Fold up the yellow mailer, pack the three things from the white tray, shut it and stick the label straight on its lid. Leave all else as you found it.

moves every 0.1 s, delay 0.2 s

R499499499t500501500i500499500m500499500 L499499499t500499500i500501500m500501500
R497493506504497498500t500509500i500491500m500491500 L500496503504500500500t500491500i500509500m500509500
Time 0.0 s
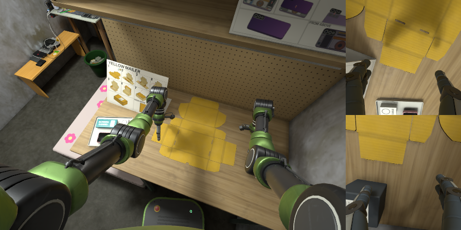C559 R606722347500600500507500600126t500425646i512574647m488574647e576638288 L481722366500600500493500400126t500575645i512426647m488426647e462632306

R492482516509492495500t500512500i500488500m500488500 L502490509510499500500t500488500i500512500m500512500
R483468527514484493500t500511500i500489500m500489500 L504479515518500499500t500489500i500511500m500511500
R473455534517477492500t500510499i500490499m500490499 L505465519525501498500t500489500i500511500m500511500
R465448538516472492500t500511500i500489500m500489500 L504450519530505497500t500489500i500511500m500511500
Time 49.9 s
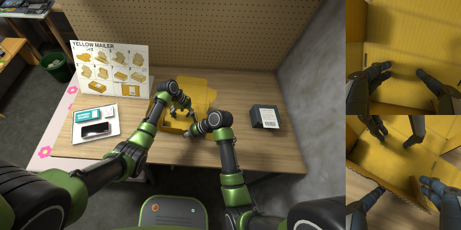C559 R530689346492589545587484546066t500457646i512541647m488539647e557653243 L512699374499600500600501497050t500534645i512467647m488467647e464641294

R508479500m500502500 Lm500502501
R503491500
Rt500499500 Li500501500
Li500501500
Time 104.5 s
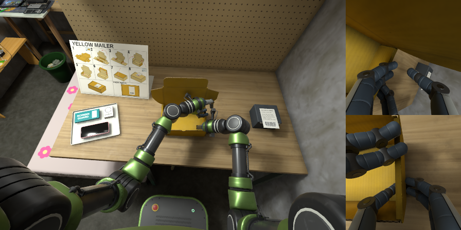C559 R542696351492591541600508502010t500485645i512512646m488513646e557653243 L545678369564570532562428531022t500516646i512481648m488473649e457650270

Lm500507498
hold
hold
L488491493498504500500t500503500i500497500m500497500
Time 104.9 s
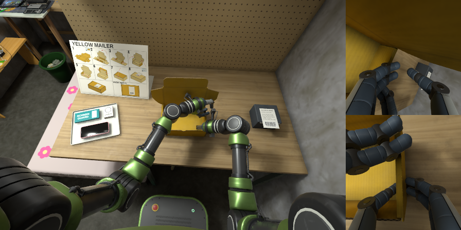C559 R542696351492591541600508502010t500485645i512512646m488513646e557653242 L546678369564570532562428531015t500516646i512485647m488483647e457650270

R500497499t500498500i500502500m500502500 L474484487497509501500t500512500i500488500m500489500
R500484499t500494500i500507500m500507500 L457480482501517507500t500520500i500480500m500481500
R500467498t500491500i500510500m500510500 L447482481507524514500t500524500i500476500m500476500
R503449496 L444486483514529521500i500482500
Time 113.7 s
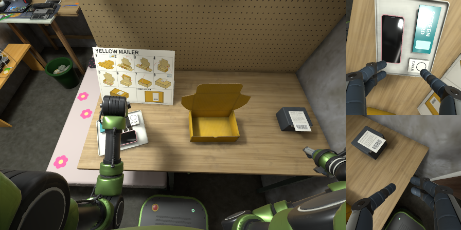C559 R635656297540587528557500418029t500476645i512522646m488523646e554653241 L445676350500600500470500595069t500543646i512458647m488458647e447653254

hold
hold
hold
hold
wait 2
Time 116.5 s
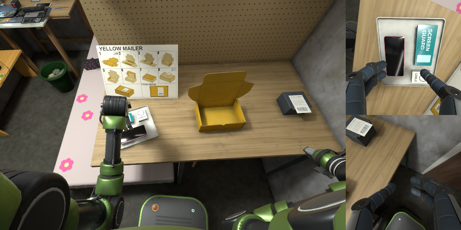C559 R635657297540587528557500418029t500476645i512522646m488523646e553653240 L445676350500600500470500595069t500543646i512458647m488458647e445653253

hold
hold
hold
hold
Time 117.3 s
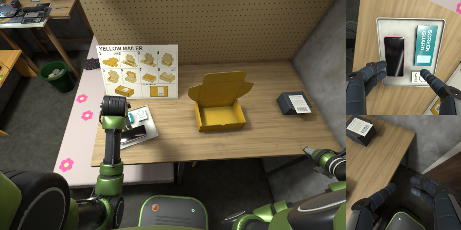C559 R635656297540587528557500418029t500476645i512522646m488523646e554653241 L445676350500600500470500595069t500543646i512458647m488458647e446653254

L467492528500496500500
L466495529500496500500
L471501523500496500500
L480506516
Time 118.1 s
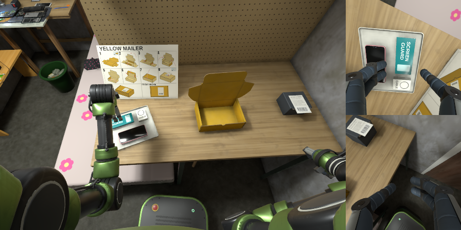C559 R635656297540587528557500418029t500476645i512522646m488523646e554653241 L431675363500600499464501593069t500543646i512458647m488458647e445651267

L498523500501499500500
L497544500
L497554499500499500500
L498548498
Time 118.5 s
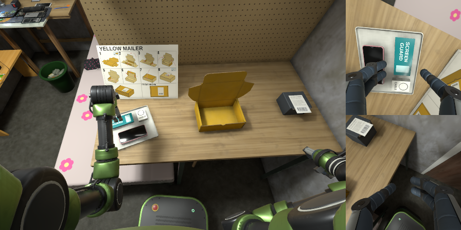C559 R635656297540587528557500418029t500476645i512522646m488523646e554653241 L430679363500600500464500593069t500543646i512458647m488458647e445651266

L499536498
L500525499
L500513499
L500505499
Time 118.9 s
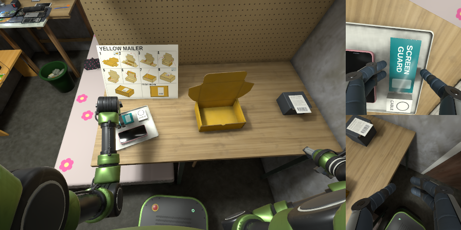C559 R635656297540587528557500418029t500476645i512522646m488523646e554653241 L430696363500600500463500593069t500543646i512458647m488458647e445652262

hold
hold
hold
Lt500495500i500505500m500505500
hold
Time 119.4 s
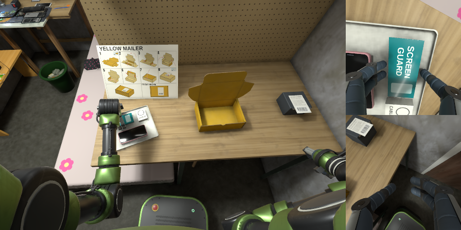C559 R635656297540587528557500418029t500476645i512522646m488523646e554653241 L430698363500600500463500593068t500543646i512458647m488458647e445652261

Lt500495500i500505500m500505500
Lt500495500i500505500m500505500
Lt500495500i500505500m500505500
Lt500500499i500501500m500505500
Lt500495499i500503499m500503499
Lt500490498i500507499m500506499
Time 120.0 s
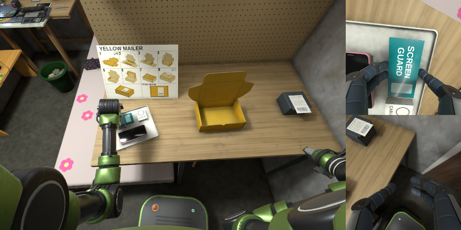C559 R635656297540587528557500418029t500476645i512522646m488523646e554653241 L430698363500600500463500593057t500538646i512464647m488464647e445652261

Lt500485497i500510498m500509498
hold
Lt500486498i500511498m500511498
Lt500487498
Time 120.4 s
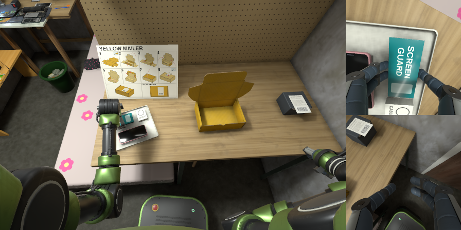C559 R635656297540587528557500418029t500476645i512522646m488523646e554653241 L430698363500600500463500593055t500536645i512464646m488464647e445652261

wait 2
L500496499
L500491499
L501480499
L504468499
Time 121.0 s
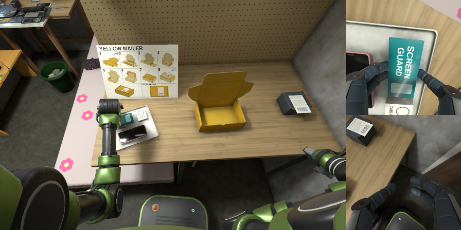C559 R635656297540587528557500418029t500476645i512522646m488523646e554653241 L430697363500600500463500593054t500536645i512464646m488464646e445652261

L515456498500501500500
L530448495500502500500
L547449492500503500500
L561457490500504500500
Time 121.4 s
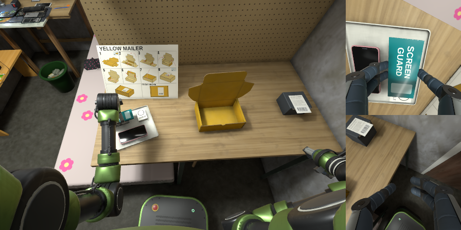C559 R635656297541587528557500418029t500476645i512522646m488523646e554653241 L434683363500600500464500593054t500536645i512464646m488464646e446652263

L571468489500504499500
L576477489499504499500
L578485488499504499500
L579491488499504500500
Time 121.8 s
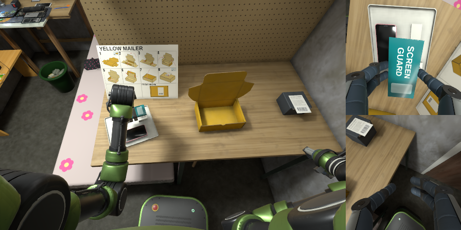C559 R635656297540587528557500418029t500476645i512522646m488523646e554653241 L454672360500600501468499595054t500536645i512464646m488464646e448652265

L579495488500504500500
L579497489500504499500
L579499490500504499500
L580499491500504499500
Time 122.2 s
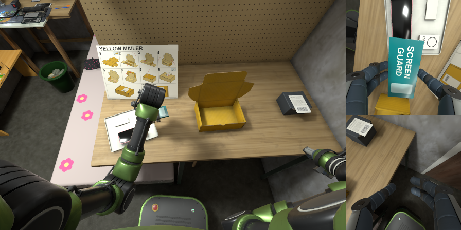C559 R635656297540587528557500418029t500476645i512522646m488523646e554653241 L484669356499600500473500596054t500536645i512464646m488464646e456651269

L580498493500505499500
L580498496500505499500
L579497500500505499500
L579497505500505499500
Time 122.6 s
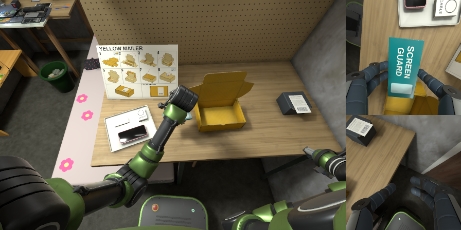C559 R635656297540587528557500418029t500476645i512522646m488523646e554653241 L512668354499600500478500598054t500536645i512464646m488464646e467647275

L577496512500505499500
L575495520500505499500
L571500528500505499500
L567508534500505499500
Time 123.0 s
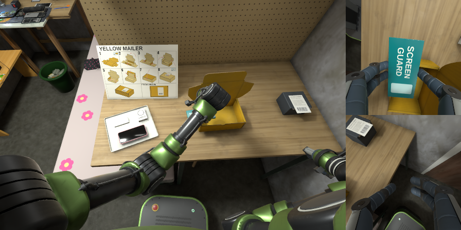C559 R635656297540587528557500418029t500476645i512522646m488523646e553653241 L536668357499600500483500599054t500536645i512464646m488464646e478641281

L554518533500505499500
L535526525
L517525514
L505516506
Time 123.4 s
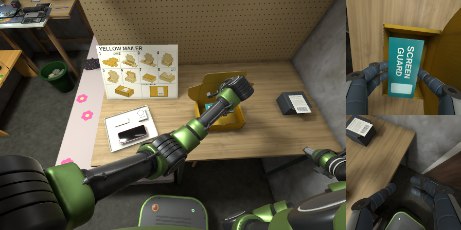C559 R634656296540587528557500418029t500476645i512522646m488523646e553653241 L559673368499600499489501599054t500536645i512464646m488464646e497624294

hold
hold
L498500500501500499500
hold
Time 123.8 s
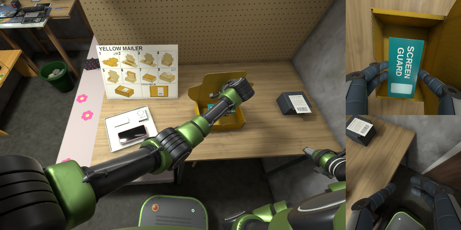C559 R634656296540587528557500418029t500476645i512522646m488523646e553653241 L561677370500600499490501599054t500536645i512464646m488464646e498622296

hold
L500511500
L500525501500501500500
L500541501
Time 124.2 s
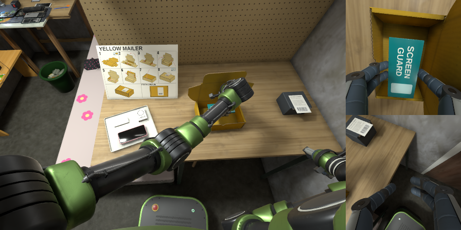C559 R634656296540587528557500418029t500476645i512522646m488523646e553653241 L561677370500600500490500599054t500536645i512464646m488464646e498622295

L499549500
L499544499
L499532498
L499519499
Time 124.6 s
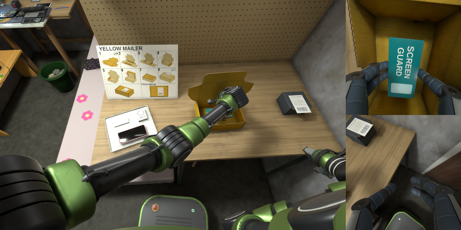C559 R634656296540587528557500418029t500476645i512522646m488523646e553653241 L562694371500600499491501600054t500536645i512464646m488464646e500619297

L499511499
L498506499
hold
hold
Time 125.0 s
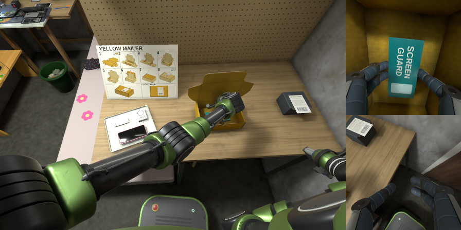C559 R634656296540587528557500418029t500476645i512522646m488523646e553653241 L562699371500600500491500600054t500536645i512464646m488464646e501617298

hold
Lt500494499i500506499m500506499
Lt500499500i500500501m500500501
Lt500501500i500498500m500498500
Lt500502500i500497500m500497500
Lt500503500i500496500m500496500
Lt500504500i500496500m500496500
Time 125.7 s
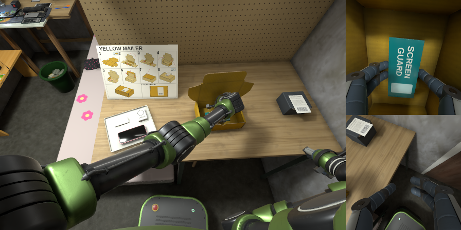C559 R634656297540587528557500418029t500476645i512522646m488523646e553653241 L562699371500600500491500600058t500538645i512463647m488463647e501617299

Li500495500m500495500
hold
Li500496500m500496500
hold
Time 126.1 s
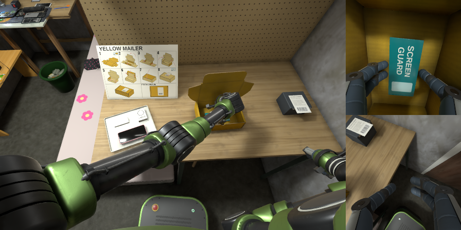C559 R634656296540587528557500418029t500476645i512522646m488523646e553653241 L562699371500600500491500600064t500541645i512460646m488460646e501617299

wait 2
L499491499
L499478499
L498460498i500501500m500501500
L495446495
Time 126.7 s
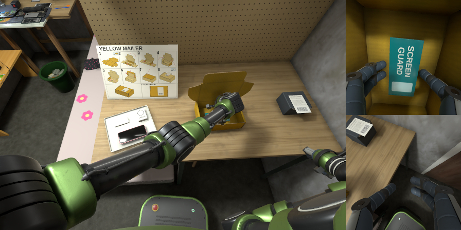C559 R634656296540587528557500418029t500476645i512522646m488523646e553653241 L562698371500600500491500600068t500542645i512457646m488457646e500618298

L489438489
L479436483
L465446476
L451462469499502501500
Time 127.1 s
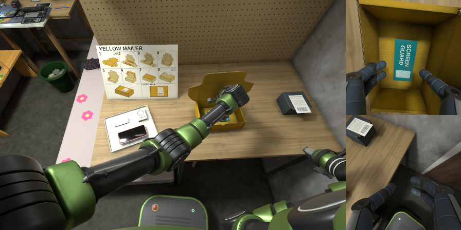C559 R634656296540587528557500418029t500476645i512522646m488523646e553653241 L560680369501600500491500600067t500542645i512458646m488458646e495626293

L439480466
L432493467
L428499471500499501500
L426502476500497501500
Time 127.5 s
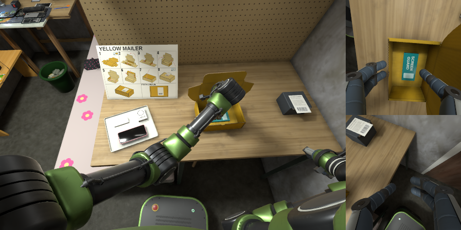C559 R634656297540587528557500418029t500476645i512522646m488523646e553653241 L546668361501600500492500600067t500542645i512458646m488458646e486636286

L425502480500496501500
L424502484499494501500
L424501487499493500500
L423501489499492500500
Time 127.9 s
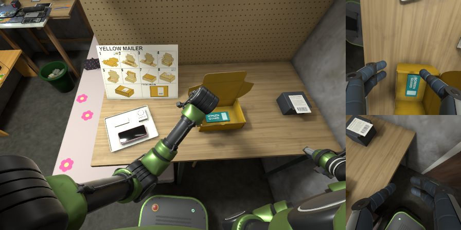C559 R635656297540587528557500418029t500476645i512522646m488523646e554653241 L519668351501600501489499599067t500542645i512458646m488458646e466648273

L422501490500492501500
L423500491500492501500
L423501493500491501500
L423502493500491501500
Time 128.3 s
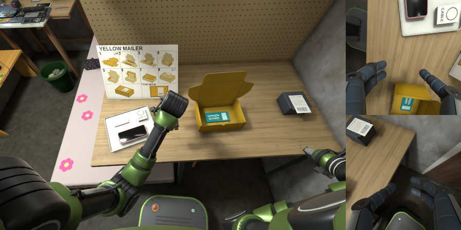C559 R635656297540587528557500418029t500476645i512522646m488523646e554653241 L496668348501600500481500598067t500542645i512458646m488458646e457651265

L424505493500491501500
L425509493500492501500
L434513494500492501500
L449518495500494501500
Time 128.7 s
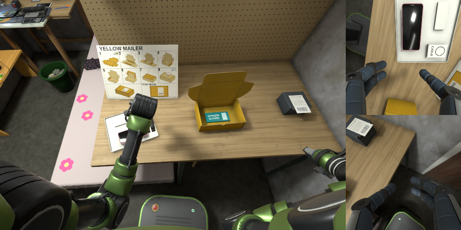C559 R635656297540587528557500418029t500476645i512522646m488523646e554653241 L469669345501600500471500596067t500542645i512458646m488458646e449653256

L468517497
L484512498
hold
hold
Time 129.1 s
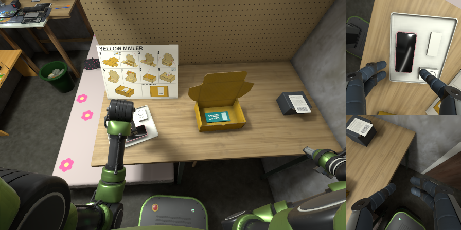C559 R635656297540587528557500418029t500476645i512522646m488523646e554653241 L450675344501600500464500593067t500542645i512458646m488458646e446653249

hold
hold
L498522498t500506500i500496500m500496500
L497543498
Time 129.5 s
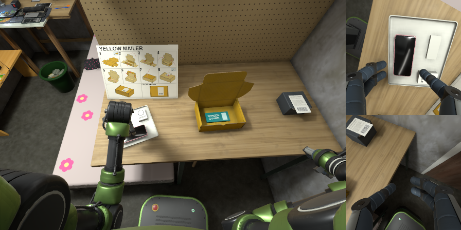C559 R635656297540587528557500418029t500476645i512522646m488523646e554653241 L449676344500600500464500593067t500542645i512458646m488458646e446653248

L497553497500499500500
L498548498
L499536498
L499525498
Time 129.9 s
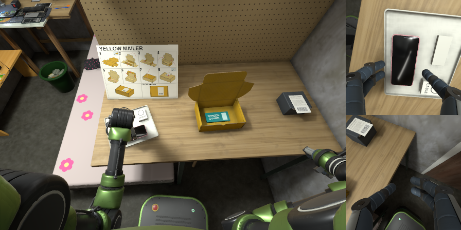C559 R635656297540587528557500418029t500476645i512522646m488523646e554653241 L448691344500600499463500593076t500547645i512454646m488454646e446653244

L500513499
hold
L500501499
hold
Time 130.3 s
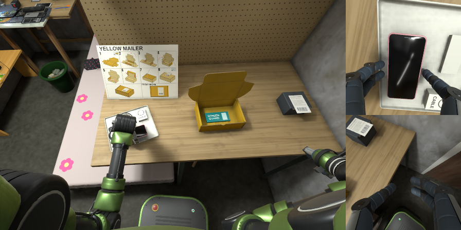C559 R635656297540587528557500418029t500476645i512522646m488523646e554653241 L448698343500600500463500593076t500547645i512454646m488454646e446653242

hold
Lt500494500i500505500m500505500
hold
Lt500494500i500505500m500505500
Lt500499500i500505500m500505500
Li500505500m500505500
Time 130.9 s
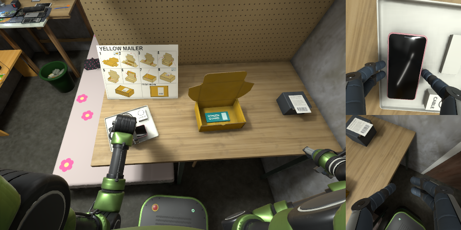C559 R635656297540587528557500418029t500476645i512522646m488523646e554653241 L448698343500600500463500593068t500543645i512458646m488458646e446653242

Lt500499500i500501500m500501500
Lt500493500i500503500m500503500
Lt500487499i500506499m500506499
Lt500484498i500509499m500509499
Li500510499m500510499
Lt500486498i500512499m500512499
hold
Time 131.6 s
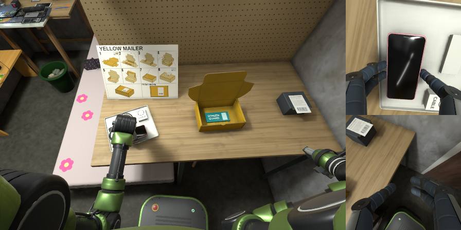C559 R635656297540587528557500418029t500476645i512522646m488523646e554653241 L448698343500600500463500593063t500540645i512460646m488460646e446653242

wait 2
L499496499
L499491499
L501480500
L503468500
L513455500500502500500
L526446501500503500500
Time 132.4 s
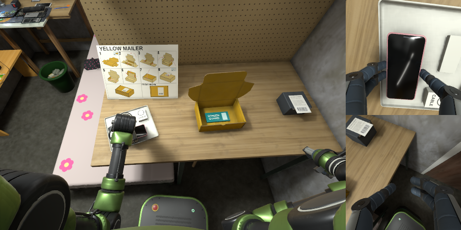C559 R635656297540587528557500418029t500476645i512522646m488523646e554653241 L448695343500600500463500593063t500540645i512460646m488460647e446653242

L543446503500505500500
L557454504500507500500
L568466505500508499500
L574477505499509499500
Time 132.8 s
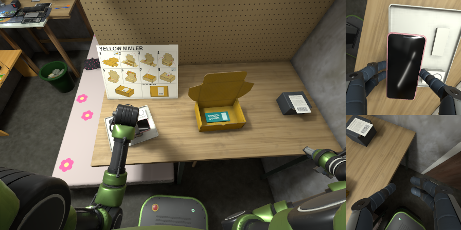C559 R635656297541587528557500418029t500476645i512522646m488523646e554653241 L456679344500600500466499594063t500540645i512460646m488460647e446653248

L577486505499509499500
L578492505500509499500
L579495506500509499500
L579497507500509499500
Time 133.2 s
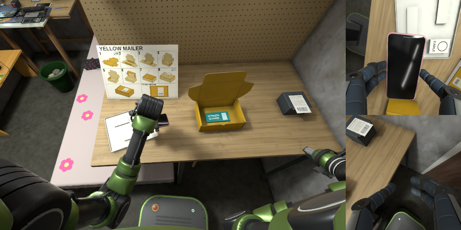C559 R635656297540587528557500418029t500476645i512522646m488523646e554653241 L480669346500600500476500597063t500540645i512460646m488460647e451652260

L578498509500509499500
L577498511500509499500
L577497514500509499500
L576496518500509499500
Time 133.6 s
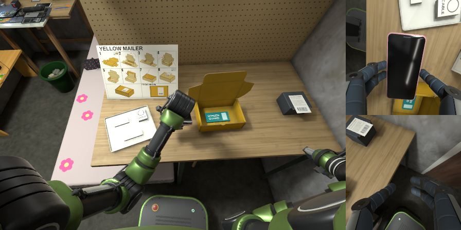C559 R635656297540587528557500418029t500476645i512522646m488523646e554653241 L511668350500600500488500599063t500540645i512460646m488460647e466648273

L575496523500509499500
L572496528500509499500
L569500532501508499500
L565508536501507499500
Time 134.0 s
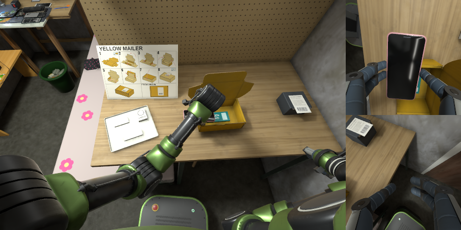C559 R635656297540587528557500418029t500476645i512522646m488523646e553653241 L537668357499600499498501600063t500540645i512460646m488460647e482639284

L553518533501506499500
L535526525
L517525514
L505516506501501499500
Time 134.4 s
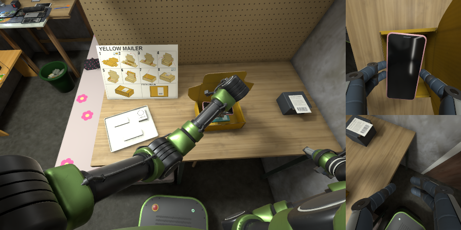C559 R634656296540587528557500418029t500476645i512522646m488523646e553653241 L557670367499600499506501600063t500540645i512460646m488460647e493628292

L500506502
hold
hold
hold
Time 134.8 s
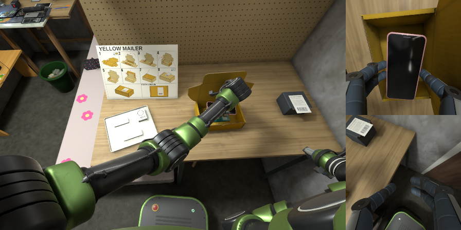C559 R634656296540587528557500418029t500476645i512522646m488523646e553653241 L562677371499600500508500600063t500540645i512460646m488460647e496624295

L499511500
L498524499
L498539499
L498546499
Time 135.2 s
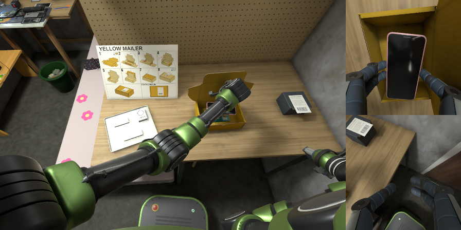C559 R634656296540587528557500418029t500476645i512522646m488523646e553653241 L562679371500600500508500600063t500540645i512460646m488460647e496624295

L499540499
L499529499
L499518499
L498511499
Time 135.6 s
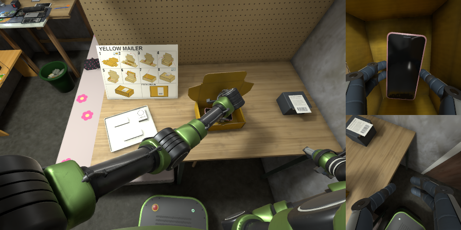C559 R634656296540587528557500418029t500476645i512522646m488523646e553653241 L562694371499600500508500600063t500540645i512460646m488460647e497623296

L499505499
hold
hold
hold
